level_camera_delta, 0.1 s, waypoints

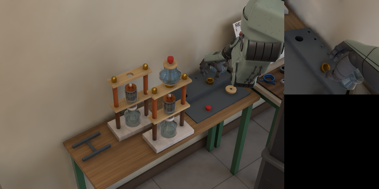R 329 1420 1669, 0 100 0, -80 0 60, 47, tips 19 23 149, 31 89 150, 8 89 150, -14 49 80. Base. Camera 1509, -2 68 73, 100 2 0

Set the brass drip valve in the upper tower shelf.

R501505499500500500499t500500500i500500500m500500500r500500500
